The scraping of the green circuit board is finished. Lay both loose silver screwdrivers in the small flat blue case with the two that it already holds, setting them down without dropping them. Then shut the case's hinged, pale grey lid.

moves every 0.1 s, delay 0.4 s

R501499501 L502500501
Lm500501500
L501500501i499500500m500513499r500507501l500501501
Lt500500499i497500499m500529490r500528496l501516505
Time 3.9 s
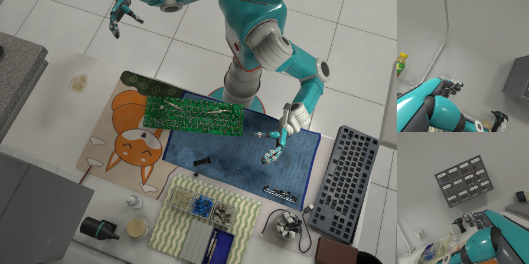C572 R451678387560512421422484439063t510492581i514569582m503570583r492570580l481569568e475716446 L540698306402497478478528593063t510508581i514431582m503430583r492430580l481431568e593722375

Li496500498m501536475r501542478l504536497
Lt500500498i497500498m501527472r502534465l505541479
Lm501512479r501516471l503526470
Ll501508475
Lm500501495l500500490
Lm500501497r500500498
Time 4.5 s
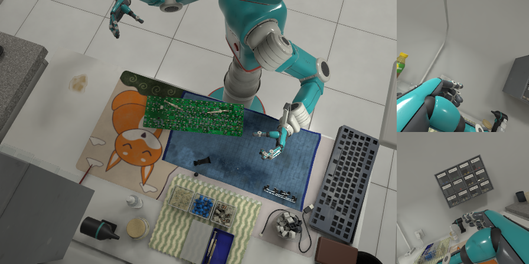C572 R451678387560512421422484439063t510492581i514569582m503570583r492570580l481569568e475716446 L540698306402497478478528593049t510507581i511432582m503464566r492466569l484458570e594722375

R501498501 L502498501l501500499
R501492501e500490505 L502493501e498497499
R502485501e500481508 L502486501r500500499e496491499
R502479501e501475507 L502479501r500500499l500500499e497485498
R501474501e499472505 L502474501r500500499e499482496
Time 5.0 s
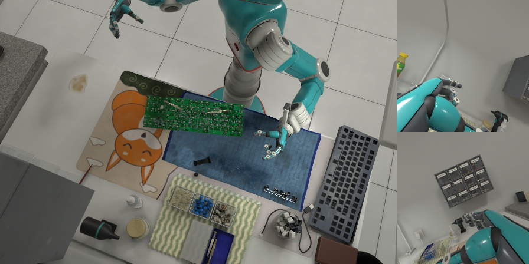C572 R451678387560512421422484439063t510492581i514569582m503570583r492570580l481569568e475716446 L540698306402497478478528593046t510507579i510431580m504471550r493474546l486475542e594722375

R501472501e498471504 L501473500r500500499e499483495
R501475501e500474503 L501476500e498484496
R501478501e501476502 L501479501e498484498
R501481500e502478501 L501481501e498483500
R501479500e501476501 L501479501e498482499
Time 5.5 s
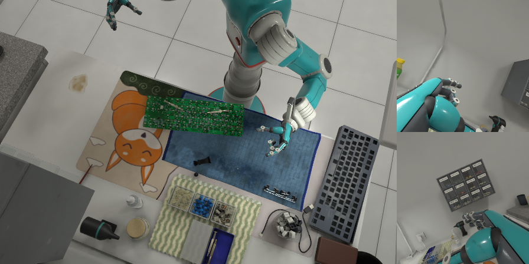C572 R452668387560512421422484439063t510492581i514569582m503570583r492570580l481569568e475707449 L541688306402497478478528593046t510507579i510431580m504472550r493474545l486475540e593716375

R501479501e501476502 L502479501e498482499
R501478501e501476502 L502478501e498483498
R501479501e501477501 L501479500e498483498
R501479501e501477501 L501479500e498482498
R501479501e501476501 L501479501e498482499
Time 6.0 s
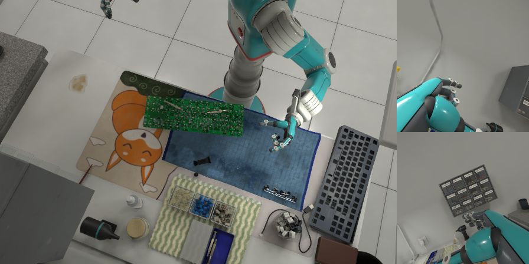C572 R452657387560512421422484439063t510492581i514569582m503570583r492570580l481569568e475693450 L540676306402497478478528593046t510507579i510431580m504472550r493474544l486475540e592707374

R500482500e502478502 L501482501e499481500
R500488500e503482502 L501488501e500482502
Re502491502 L501495500e500490501
R501498501
hold
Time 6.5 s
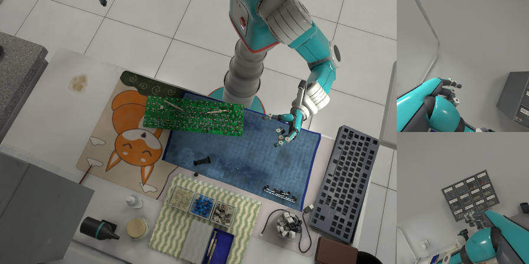C572 R452646387560512421422484439063t510492581i514569582m503570583r492570580l481569568e476681452 L540665306402497478478528593046t510507579i510431580m504472550r493474544l486475540e592697373

hold
hold
hold
Le512489498
Le521479496
Le519479496
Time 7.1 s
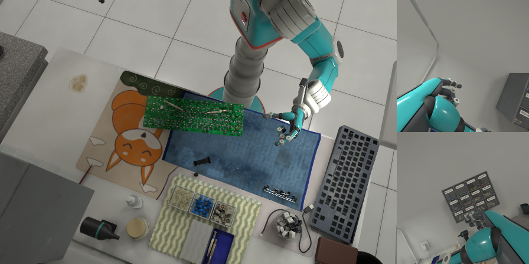C572 R451644387560512421422484439063t510492581i514569582m503570583r492570580l481569568e477676453 L540663306402497478478528593046t510507579i510431580m504472550r493474544l486475540e592692374

Le512485496
hold
Le504495498
hold
Le503496498
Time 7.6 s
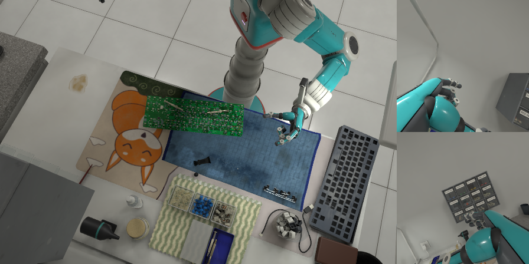C572 R451644387560512421422484439063t510492581i514569582m503570583r492570580l481569568e477676453 L540663306402497478478528593046t510507579i510431580m504472550r493474544l486475540e598685373

hold
hold
L501499501e502497498
Le503496498
L500503502500500499500t500498499i500504497
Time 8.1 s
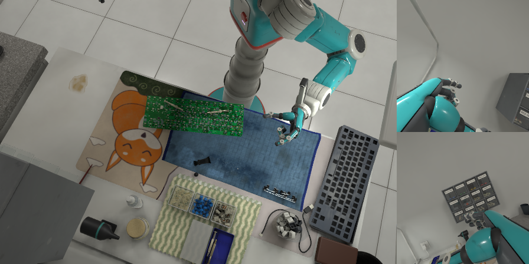C572 R451644387560512421422484439063t510492581i514569582m503570583r492570580l481569568e477676452 L540664306402498478478528593046t510507579i510431580m504472550r493474544l486475540e601682372

L496515506502500495500t500490495i500511493
L492529511504500490500t500489493i500511493
L489539514506500487500t500490494i500510495
L487544516506500485500t500491496i501509498e499502506
L486546516506500484500t500490499i501512500
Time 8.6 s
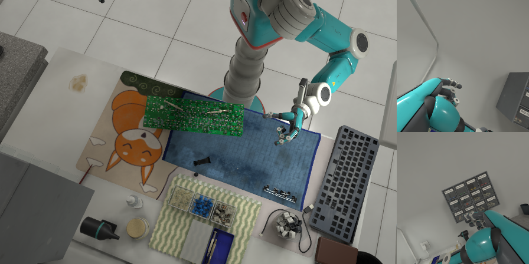C572 R451644387560512421422484439063t510492581i514569582m503570583r492570580l481569568e477676452 L540665307402499478479528594043t510506579i510434579m504472550r493474544l486475540e602680372

L487546516507499484500t500491499i500504499m500500499r500500499l500500499
L487546517507500484500t501486497i502511496m500500498r500500498
L487545519507500484500t501495500i500503500m501500500r500500499
L488541523507500483500t501495499i502511497m500500499e495506501
L490536528507500483500t501487495i503517492m500500498r500499499l501500499e496503502
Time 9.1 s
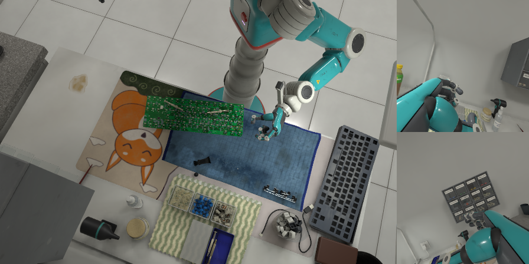C572 R451644387560512421422484439063t510492581i514569582m503570583r492570580l481569568e476676452 L533687314406525479485523596018t510489572i511452573m504472550r493474544l486475540e601682376

L493530534507500483500t500501500i500501500m500499500r500500501l500499500
L495526538507500483500t500505502i498491504m500500501r500500501
L495524540507500483500l500500501e497502506
L495524540508500483500m500500501e498504497
L495525537508500483500t500501500e496508491
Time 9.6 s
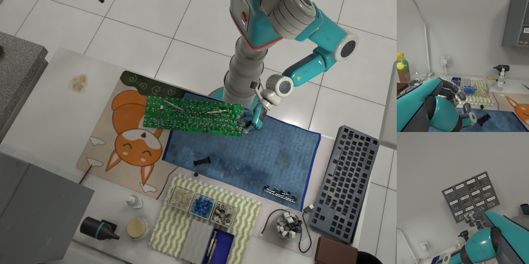C572 R451644387560512421422484439063t510492581i514569582m503570583r492570580l481569568e477676453 L527710326418555483490514598000t511475569i513467567m504472547r493473543l486475539e598686378

L496528532507500484500e491511490
L497535524505500488500e489513488
L499539516503500492500e488513491
L500534508502500495500e490511495
L501525502502500497500e492508498
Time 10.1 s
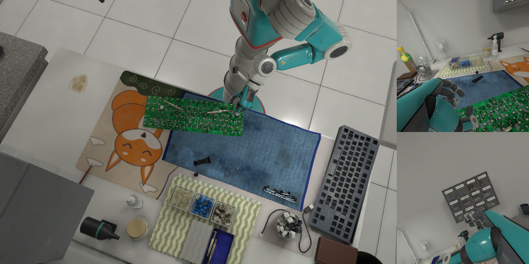C572 R451644387560512421422484439063t510492581i514569582m503570583r492570580l481569568e477676452 L524724346439579492492504600010t511483572i511455573m504471549r493474544l486474539e596688381

L501513500
L501504500
hold
hold
hold
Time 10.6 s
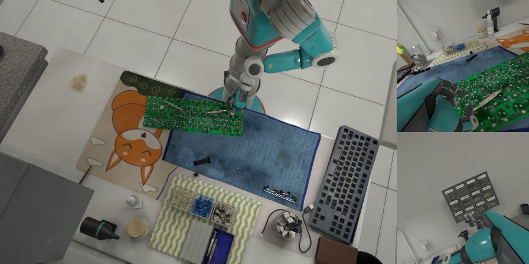C572 R451644387560512421422484439063t510492581i514569582m503570583r492570580l481569568e476676453 L524741352449586496492500600010t511483572i511455573m504471549r493474544l486474540e591693378

hold
hold
L502500500
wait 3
L500501500
L499503500
L498504500
L497504500e495504496
L497504500e495504494
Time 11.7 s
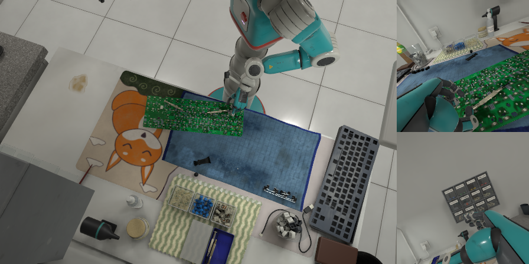C572 R451644387560512421422484439063t510492581i514569582m503570583r492570580l481569568e476676453 L524741352449586496492500600010t511483572i511455573m504471549r493474544l486474540e590693378

L498505499e495503495
L498505499500499500500e495504497
L498505500e495504498
L498505500e496504497
L499505500
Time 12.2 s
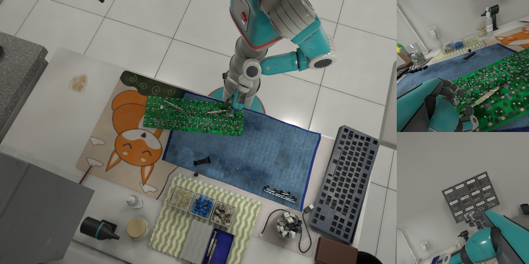C572 R451644387560512421422484439063t510492581i514569582m503570583r492570580l481569568e477676453 L522743352449586496492500600010t511483572i511455573m504471549r493474544l486474540e588695376

L500505500
L500505500
L500505500
L500505500
L500505500
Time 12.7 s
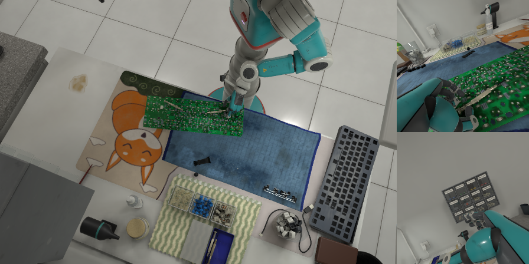C572 R451644387560512421422484439063t510492581i514569582m503570583r492570580l481569568e476676453 L521746352449586495491500600010t511483572i511455573m504471549r493474544l486474540e587696375

L501504500
L501500500
hold
hold
hold
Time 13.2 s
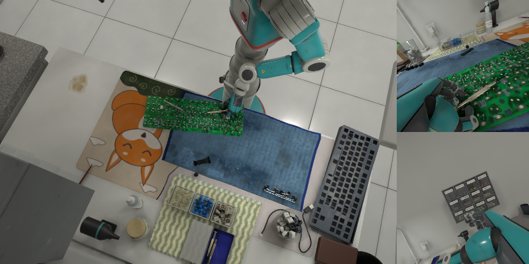C572 R451644387560512421422484439063t510492581i514569582m503570583r492570580l481569568e476676453 L520749352449586495491500600010t511483572i511455573m504471548r493474544l486474540e585697376

hold
hold
Lt500497500i500502500
Lt500494500i501505500
Lt500495500
Li501505500
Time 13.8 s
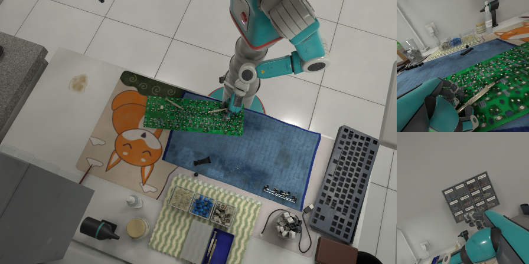C572 R451644387560512421422484439063t510492581i514569582m503570583r492570580l481569568e476676453 L521749352449586495491500600009t511483572i511455573m504471549r493474544l486474540e585697376

Li500505500
Lt500503500i500505500
Li500505500
Lt500501500
Lt500495499i500503498r500500499l500500499
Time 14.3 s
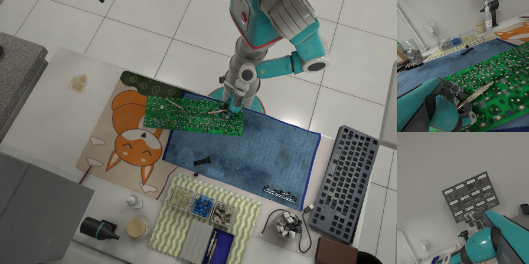C572 R451644387560512421422484439063t510492581i514569582m503570583r492570580l481569568e476676453 L521749352449586495491500600002t511478572i512461573m504471549r493474544l486474540e585697376

Lt501492498i501504497m500500498r500500498l500500498
Lt501494498l501500498
Lm500500498r500500498
Lt500495498i501504498m500500498r500500498l501500498
Lm500500498
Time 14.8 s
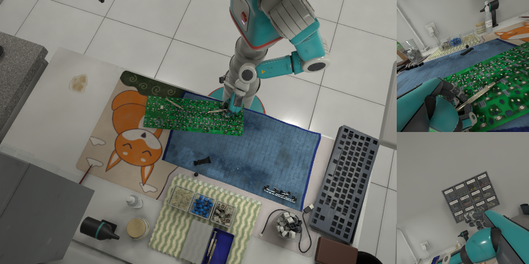C572 R451644387560512421422484439063t510492581i514569582m503570583r492570580l481569568e476676453 L521749352449586495491500600000t511479572i512466573m504471549r493474543l486474539e585697376

Lm500500498r500500498
Lm500500498
Lt501495498i500505497m500500498l500499499
L500501500r500499499
L501500500
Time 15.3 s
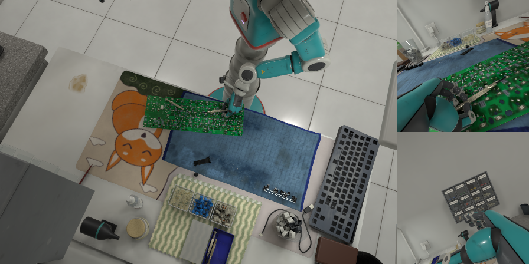C572 R451644387560512421422484439063t510492581i514569582m503570583r492570580l481569568e476676453 L521749352449586495491500600000t511477572i513465573m504471546r493474540l486474536e585697376

L501500500
hold
hold
hold
L501494500
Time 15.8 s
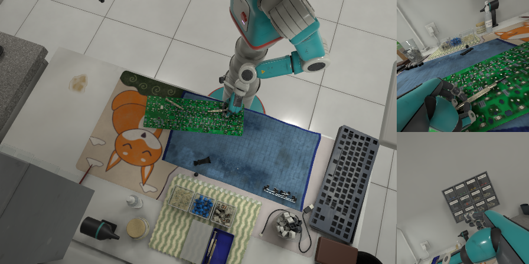C572 R451644387560512421422484439063t510492581i514569582m503570583r492570580l481569568e476676453 L520749352449586495491500600000t511477572i512466573m504471543r494473539l486473535e585697376

L501486499
L501476496500499500500
L501469490500498500500
L502467475500493499500
L503468461500488498500e495503482
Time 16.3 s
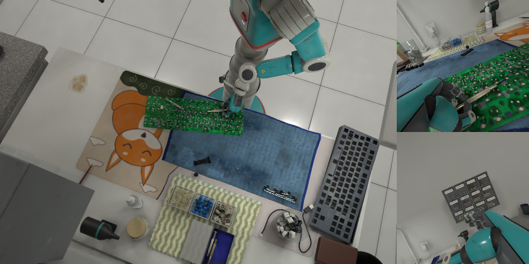C572 R451644387560512421422484439063t510492581i514569582m503570583r492570580l481569568e476676453 L520746352449586495491500600000t511477572i512466573m504471543r494473539l486473535e586697376

L503471453499485497500e489506478
L503473451499485497500e485508476
L503474451500485497500e481508475
L504474451500485497500e478507473
L504473450499485497500e476504471
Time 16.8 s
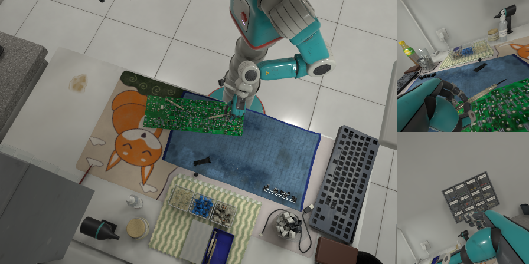C572 R451644387560512421422484439063t510492581i514569582m503570583r492570580l481569568e476676453 L521732339452587489479500598000t511477572i512466573m504471543r494473539l486473535e587696372

L503472451499486497500e474501468
L503468455499487497500e473497467
L503464458499488498500e473493466
L503459462499488498500e473488465
L503456464499489498500e473483464
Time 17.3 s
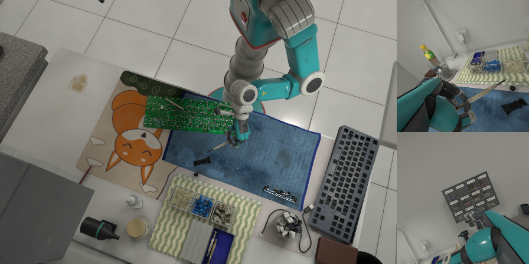C572 R451644387560512421422484439063t510492581i514569582m503570583r492570580l481569568e477676453 L523718313461589477454503589000t511477572i512466573m504471543r494473539l486473535e578699358

L502455466499490498500e474478465
L502455466499490498500e475473467
L502455466500490498500e476468469
L503455466500490498500i501504498m500499499r500499499l500499499
L503455466499490498500
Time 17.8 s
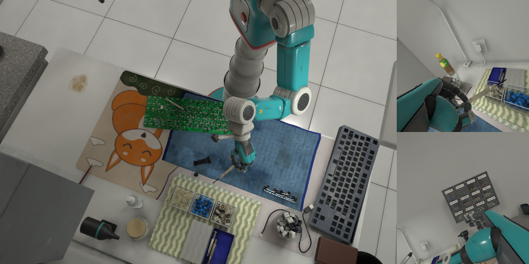C572 R451644387560512421422484439063t510492581i514569582m503570583r492570580l481569568e477676453 L524698291471591469436506577000t511477572i512466573m504471543r494473539l486473535e564694340

L502455466499490498500
L502455466499490498500t501494497i500505498
L503456467499490498500
L502462473498491499500
L501470480498493499500
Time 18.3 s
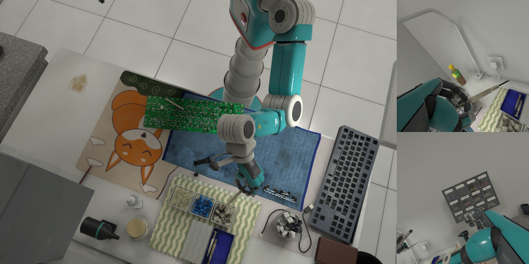C572 R451644386560512421422484439063t510492581i514569582m503570583r492570580l481569568e477676453 L525674272481592465423509564000t511477572i513466573m504470542r494472538l486472534e552677325

L501483490
L501493499
hold
hold
hold
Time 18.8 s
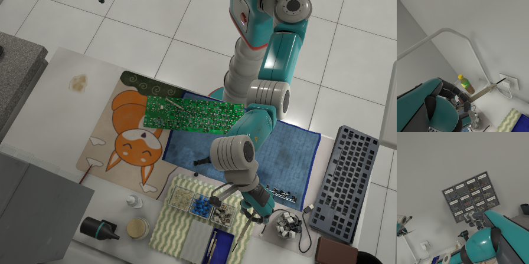C572 R451644386560512421422484439063t510492581i514569582m503570583r492570580l481569568e477676453 L526656257489592462415511551000t512477572i512466573m504470542r494472538l486472534e538651321

hold
hold
L501499505
hold
L501500504
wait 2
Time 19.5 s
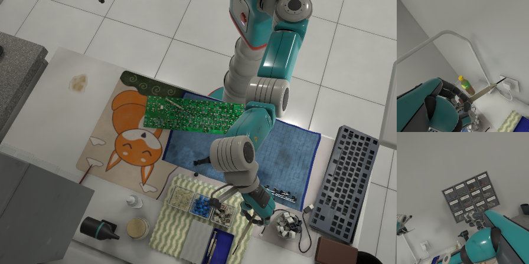C572 R451644386560512421422484439063t510492581i514569582m503570583r492570580l481569568e477676453 L526655257489591461415512551000t512477572i512466573m504470542r494472538l486472534e538651321

hold
R501500502 L501500503
R501504502e499503498 L501503503e497503501
R501508502e499508499 L501508503e496507501
R501512501e498512499 L501512503e495513501
R501516501e497516499 L501516502e495517500
R501520502e498520499 L501520502e496521500
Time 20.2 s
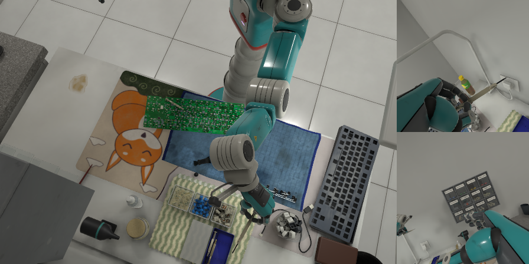C572 R451644386560512421422484439063t510492581i514569582m503570583r492570580l481569568e477676453 L525655257489591461415512551000t512477572i512466573m504470542r494472538l486472534e538652321

R501524502e499522499 L502524503500500499500e497525500
R501525501e500522499 L502524503e497525500
R501522501e499521499 L501521503e497522500
R501519502e498520499 L501519502e496520500
R501519502e497520499 L501520502e496521500
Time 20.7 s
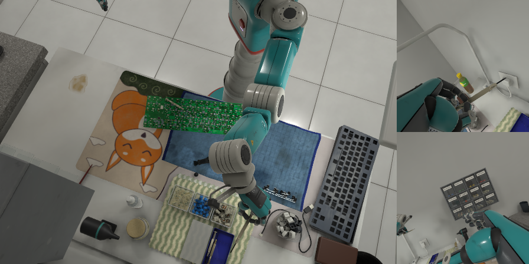C572 R451653386560512421422484439063t510492581i514569582m503570583r492570580l481569568e476686454 L525664257489592461415512551000t512477572i512466573m504470542r494472538l486472534e537663321

R501520502e497521499 L501520503t500495498i501506496e496522500
R501521501e498522498 L501521503e497523499
R501520501e498521498 L501520502e497522499
R501519502e497520499 L501519502e496520499
R501520502e497521499 L501520502e496522500
